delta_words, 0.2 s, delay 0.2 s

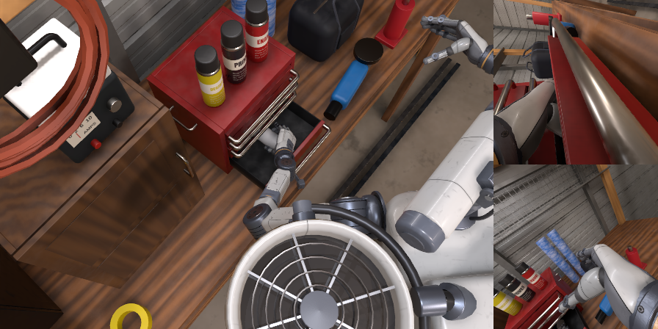R 433 898 684, -94 31 10, 8 -8 99, 96, tips 15 -12 123, 21 106 124, 4 106 125, -13 107 122, -28 104 102. L 53 1361 619, -55 69 47, -64 2 -77, 51, tips 15 -13 125, 21 -79 125, 4 -79 126, -13 -73 121, -27 -88 109. Camera 1432, -3 93 36, 100 3 0

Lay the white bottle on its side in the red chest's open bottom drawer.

R right 0 L up 3 tipaway 0 open 29t500514500i500485500m500488500r500481500l500490496
